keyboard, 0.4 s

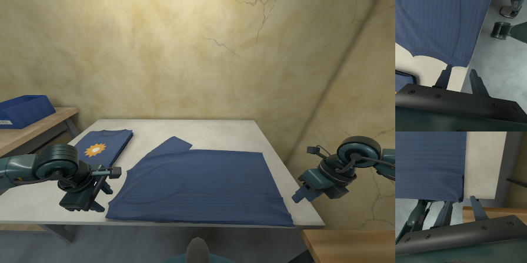R 341 416 230, -15 99 2, 97 15 17, 43. L -300 421 224, -1 99 13, 0 13 -99, 43. Base. Head 0 34. Camera 1325, 0 57 82, 100 0 0

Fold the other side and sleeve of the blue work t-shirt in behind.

R> r19 w17 q9 l2 L> d8 r19 w18 k2
